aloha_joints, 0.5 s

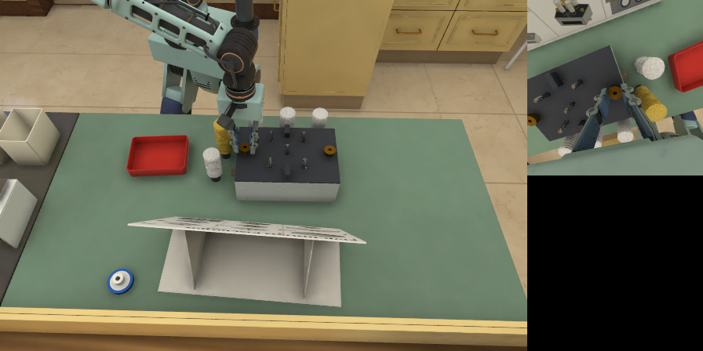R joints 11 56 81 117 -62 68 -98, 319 312 127, 0 1 -100, 27 -96 0, 27. Torso joints 349. Camera 838 584 858, -51 -22 -83, -39 92 0
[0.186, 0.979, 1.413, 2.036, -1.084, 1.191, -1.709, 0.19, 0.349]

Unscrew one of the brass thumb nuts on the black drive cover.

[0.186, 0.998, 1.423, 2.040, -1.105, 1.213, -1.876, 0.29, 0.349]
